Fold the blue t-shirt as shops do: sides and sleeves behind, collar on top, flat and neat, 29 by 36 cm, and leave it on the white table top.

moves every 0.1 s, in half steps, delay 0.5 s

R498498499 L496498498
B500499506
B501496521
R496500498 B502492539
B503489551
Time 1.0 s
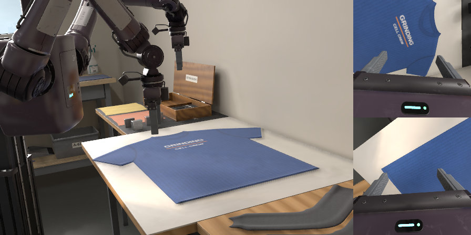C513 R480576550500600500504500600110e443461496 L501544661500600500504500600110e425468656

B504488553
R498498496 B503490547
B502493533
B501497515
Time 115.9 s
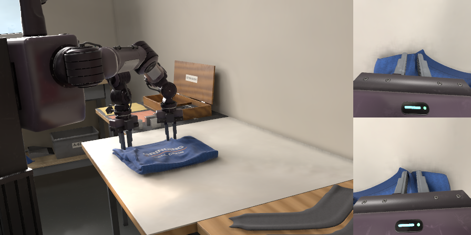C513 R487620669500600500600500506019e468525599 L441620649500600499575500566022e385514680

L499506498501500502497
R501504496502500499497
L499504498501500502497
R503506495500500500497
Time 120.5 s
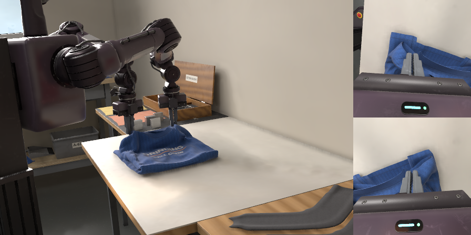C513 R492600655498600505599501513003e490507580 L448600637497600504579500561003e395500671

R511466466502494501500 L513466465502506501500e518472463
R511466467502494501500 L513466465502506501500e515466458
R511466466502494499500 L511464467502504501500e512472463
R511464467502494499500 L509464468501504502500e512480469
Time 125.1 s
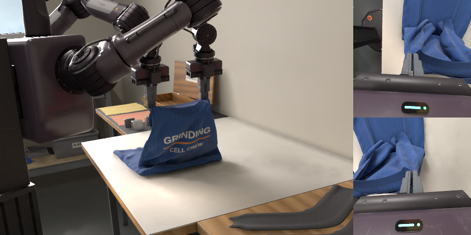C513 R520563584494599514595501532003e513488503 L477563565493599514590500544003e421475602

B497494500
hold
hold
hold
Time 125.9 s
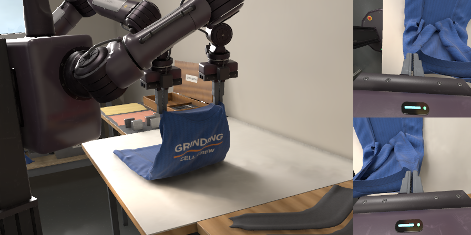C513 R528563563495599514595501532003e522487480 L485563544493599514590500544003e430475579

hold
hold
B500500499
R496498499 L496498499 B500500498
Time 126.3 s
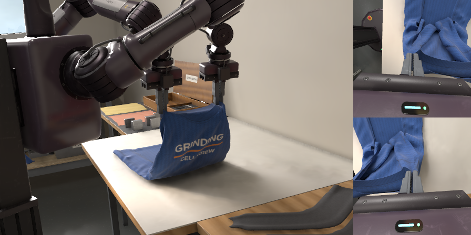C513 R529563562494599515595501532003e522488479 L485563544493599514590500544003e431475578

R495498504500498500500 L494498502500498500500 B500500496
R493498511 L494498506 B500500495
R490498514500496500500 L492500509500498500500 B500500493
R488498516 L491500511500496500500 B500500491
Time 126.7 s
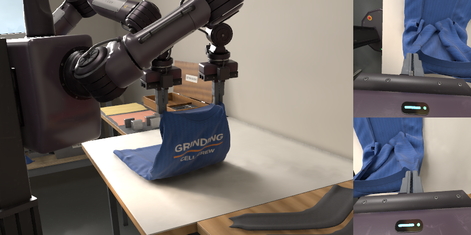C513 R529563563494599514595501532003e522488479 L485563545493599514590500544003e430475578

R489498518500496500500 L491498511500496500500 B500500490
R487498519500494500500 L489498512500496500500 B500500488
R484498522499494498500 L488498515500496500500 B500500487
R484498527501494497500 L487500517500494500500 B500500485
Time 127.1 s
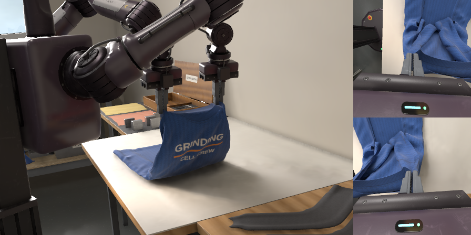C513 R529563562494599514595501532003e522487479 L485563544493599514590500544003e431475578

R484498527502492499500 L486500520500494500500 B500499484
R483498528500492500500 L485498518500494500500 B500499483
R482498531500492500500 L486498518500494500500 B500500482
R479498534500492500500 L485498521500492500500 B500500480
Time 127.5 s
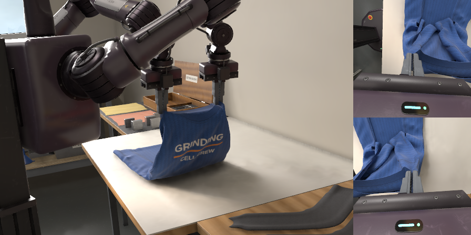C513 R529563562494599514595501532003e520487479 L485563544493599514590500544003e432475580

R477498538500492500500 L482500525500492500500 B501500479
R478498536500490500500 L484498524500492500500 B501500479
R479500536500490500500 L485498525500492500500 B500500478
R478500537499490498500 L483500524500490500500 B500500477
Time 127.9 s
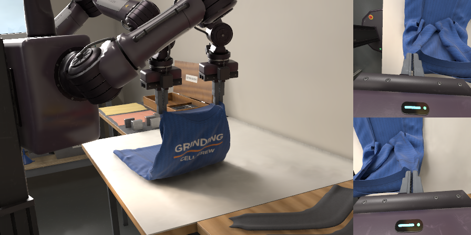C513 R529563562494599514595501532003e519486479 L485563544493599514590500544003e435475582

R477498538501490497500 L480498523500490500500 B500500477
R477496542502490499500 L482498525500492500500 B500499477
R475498541500490500500 L483498527500492500500 B500499476
R476498539500490500500 L483500526501492502500e487498521 B500500476
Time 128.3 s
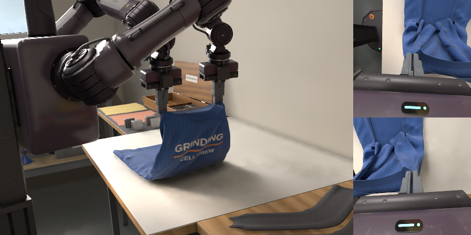C513 R529563563494599514595501532003e516486480 L485563545493599514590500544003e438475586

R478500541500490500500 L483500526501490502500e486498520 B500500476
R476498541500490500500 L484498527500490500500 B500500476
R475498540500492500500 L481498526500492500500 B500500476
R478498539502492499500 L482498524500492500500 B500500477
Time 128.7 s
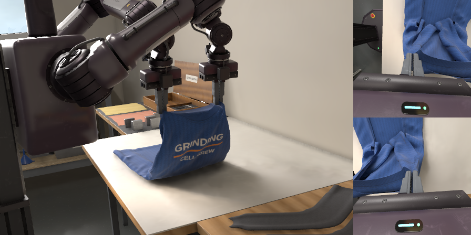C513 R529563563495599514595501532003e512486480 L485563544493599514590500544003e441476589

R477500538502490499500 L484498523500492500500 B500499478
R479498535500490500500 L485498523500492500500 B501499478
R481498534500492500500 L484500522500492500500 B501500478
R483500533500492500500 L486500521500492500500 B500500479
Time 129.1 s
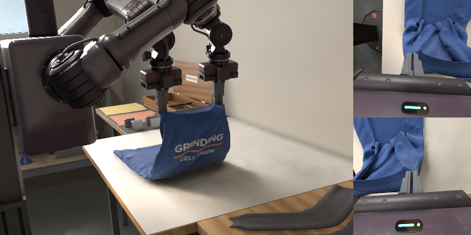C513 R528563562494599514595501532003e508486481 L485563544493599514590500544003e444475591

R479500532500492500500 L486500521500492500500 B500500481
R480498529500492497500 L487498519500492500500 B500500482
R484498527500492497500 L486498517500494500500 B500500483
R484498524500492500500 L488498516500494500500 B500500484
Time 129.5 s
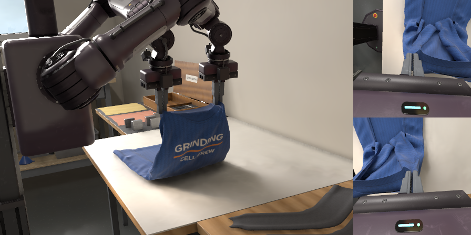C513 R528563562494599514595501532003e504486482 L485563544493599514590500544003e448476593

R485498522500494500500 L489498515500494500500 B500500485
R488500519500496500500 L490500512501496501500 B500499487
R488498517500496500500 L491500511501496501500 B500499489
R488498514500494500500 L493498507500496500500 B500500490
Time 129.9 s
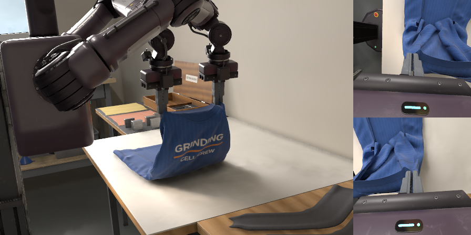C513 R529563562495599514595500532003e501487483 L485563544493599514590500544003e451477596

R491498511 L491498506e493496507 B500500491
R493500510 L494498506500498500500 B500500493
R494498506500498500500 L496498504 B500500495
R496498501
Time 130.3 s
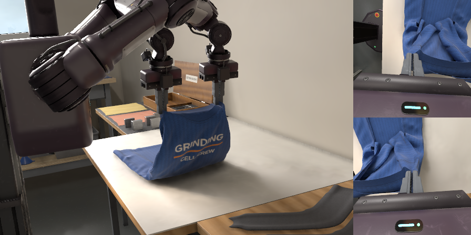C513 R529563562495599514595501531003e497487484 L485563544493599514590500544003e453477597

B500500499
hold
hold
hold
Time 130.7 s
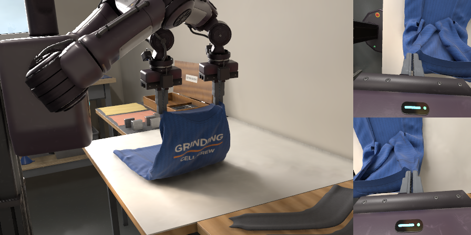C513 R529563562495599514595501531003e496487485 L485563544493599514590500544003e454477597

hold
R501506490 L501506490
R504514484 L504514484e508496483
R507518479500498500500 L505518480500502500500e504488476
R508518477 L507518476e502484475
R507518476499498499500 L507518476499502499500e502486472
R507520476 L508520477e505488472
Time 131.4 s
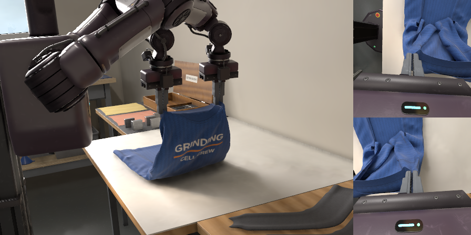C513 R529563562494599514595501531003e495487485 L485563544493599514590500544003e455477597

R508522474499498499500 L507522476499502499500e512498476
R508522474 L508524474497504500500e519508477
R510524473500498500500 L510524473e524514478
R510524473 L510524473499502499500
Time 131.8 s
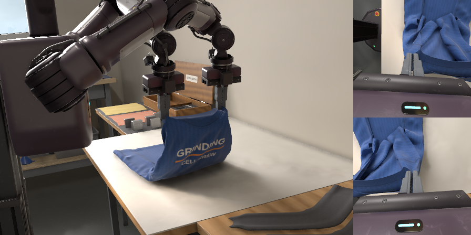C513 R530567559494599514595501532003e497489482 L487567540493599514590500543003e456475592

R511526472499496499500 L508526472
R509526470 L507528470499504499500
R511526469 L509528470
R511528469500498497500 L511528469
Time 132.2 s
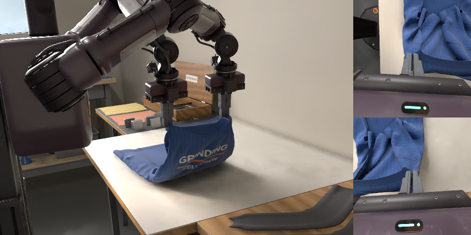C513 R532572553495599513594501533003e500490478 L489572535494599513591500541003e458474587

R511528469 L511528469500502500500
R512528467499498499500 L511528469499504499500
R512528467 L509530467
R511528469499496499500 L509530467499504499500
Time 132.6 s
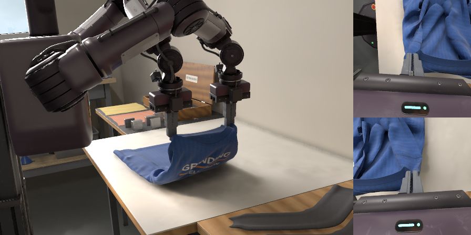C513 R535578547495599512594501535003e502492474 L491578529495599512592500540003e463477582

R509528467 L509528467497504500500
R511530466499498499500 L509528467496502499500
R512528467497500497500 L509528467e514520472
R512526467496500499500 L511528469496500499500e511518469
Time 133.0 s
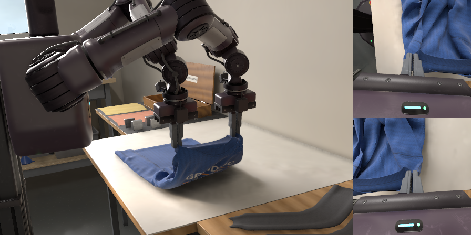C513 R538584541495599512593500536003e505495469 L494584523495599512592500538003e468481575

R511526466496500499500 L509526467496500499500e512522473
R511526469497500497500 L509526467496500499500e512524476
R511526469497498497500 L509526467496500499500
R511524469496498499500 L511524469497502497500
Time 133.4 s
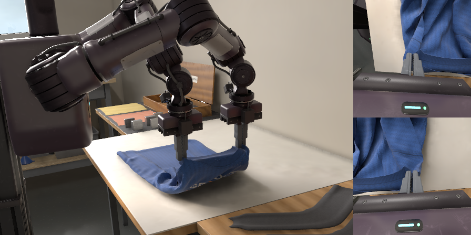C513 R541591533496599511593500537003e507497464 L497591515496599510593500537003e472486569

R509522470496500499500 L509524470497502497500
R508524472497500497500 L508524472496500499500
R508524474497500497500 L508524474496500499500
R510522476e507522496 L508522477496500499500
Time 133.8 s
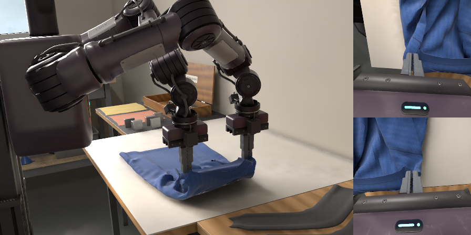C513 R544597526497600508593500537003e508499461 L500597508496600508593500537003e475491562

R508520477496500499500e507528493 L505522477e508530486
R505520477 L507520479497500497500e511538491
R507520482497498497500 L504520482496502499500e513544498
R505520483497498497500 L504520484496502499500e510538498
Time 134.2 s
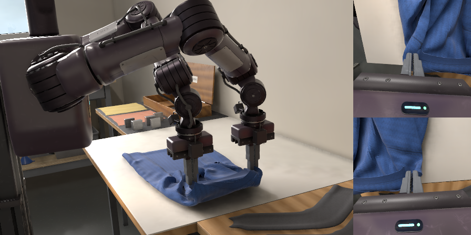C513 R547603519498600506593500537003e509502459 L503603501498600506593500537003e477496556

R503518486494500497500 L504520484496500499500e506528494
R504514487e503520506 L503516486496500499500e504520493
R501510493 L498508493497500497500e503514497
L497502497
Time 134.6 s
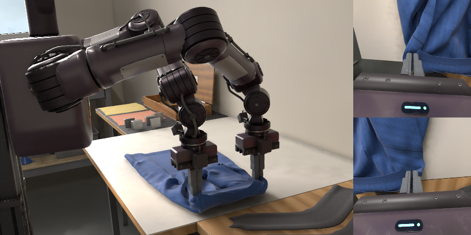C513 R549608514498600503593500537003e510506456 L505609496499600504593500537003e478502553

hold
R497496500
hold
hold
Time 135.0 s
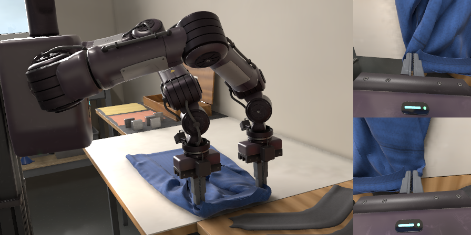C513 R550612511500600501593500537003e510508456 L506613492499600501593500537003e480508552

L499498501500500500539
hold
hold
hold
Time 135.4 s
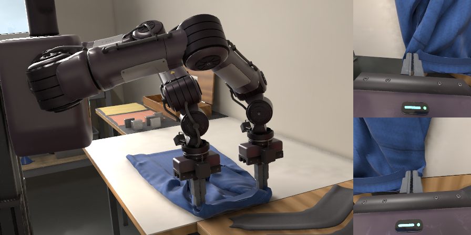C513 R550613510500600500593500537003e511509456 L506613492500600500593500537003e480509553

hold
hold
hold
hold
L496492501
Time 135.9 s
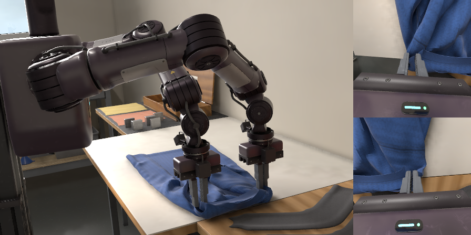C513 R550613510500600501593500537003e511509456 L506613492500600500593500537014e480509553

L496470501
L496452504
L496448507
L494450509500502500500
L493458513500508500500
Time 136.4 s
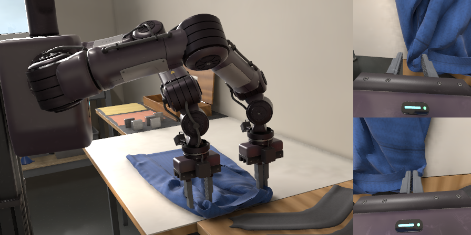C513 R550613510500600501593500537003e511509456 L506613492500600500593500537042e480509553

L493468518500512500500
L492472528500516500500
L491472541500518500500e491470535
L489472557500520500500
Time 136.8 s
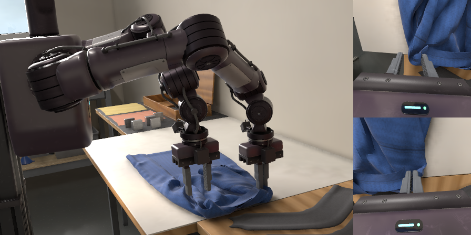C513 R550613510500600501593500537003e511509456 L506604492500600500593500537042e479504555

L487474568501520501500
L486476578501520501500
L486476586500522500500
L484480594499524501500e467474580
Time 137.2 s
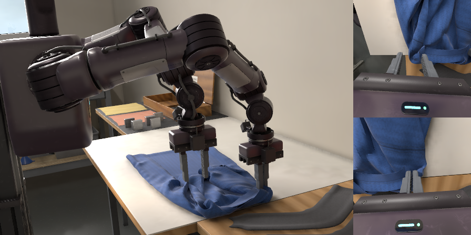C513 R550613510500600501593500537003e511509456 L505596497500600500596500527042e478499560

L483482598500524500500e460474578
L483486601500522500500e457480576
L484490599500524500500
L484494594501526501500
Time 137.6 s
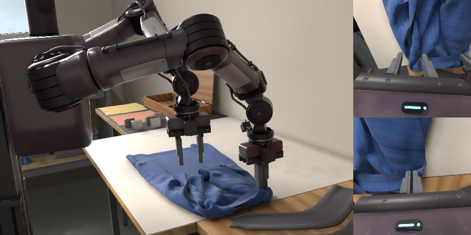C513 R550613510500600501593500537003e511509456 L503591513500600500599500512042e475492573

L484496588501526501500
L484498585500530500500
L484500582501532499500e454494547
L484502582501532499500e455494540
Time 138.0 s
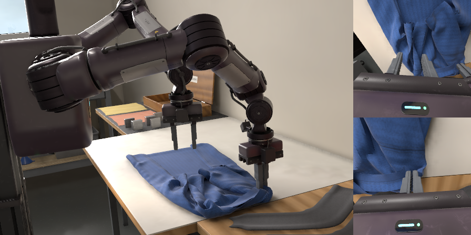C513 R550613510500600501593500537003e511509456 L499588535500600499600500494042e466486591

L484504582500532500500e457514547
L484506582501532501500e458536557
L486508581503532500500e458540554
L484508579501532499500
